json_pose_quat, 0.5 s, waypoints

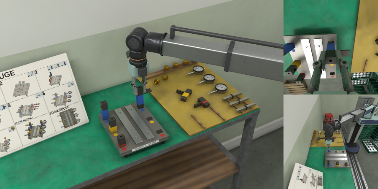R 638 -641 133, 0 0 -100, -100 2 0, 24. Base. Camera 1103 341 926, -35 -72 -60, -89 45 -3
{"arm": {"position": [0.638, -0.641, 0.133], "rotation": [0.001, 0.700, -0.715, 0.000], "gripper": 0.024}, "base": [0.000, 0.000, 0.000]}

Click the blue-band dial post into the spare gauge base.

{"arm": {"position": [0.638, -0.641, 0.114], "gripper": 0.001}}
